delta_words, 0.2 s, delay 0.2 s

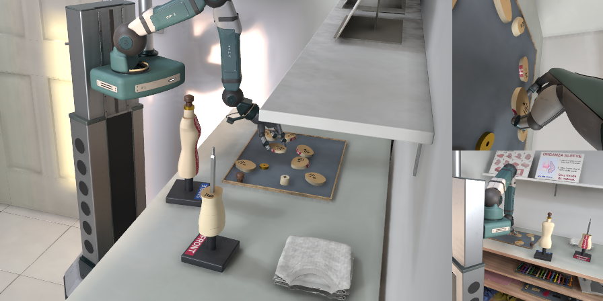R 205 796 1781, 35 77 -53, 84 -1 54, 33, tips 15 13 124, 16 78 125, 6 43 69. Base. Camera 861, 1 42 91, 100 -3 0

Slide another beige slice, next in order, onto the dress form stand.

R left 20 up 62 near 57 cw 6 close 15t500504500i500496500m500500500 B500500500
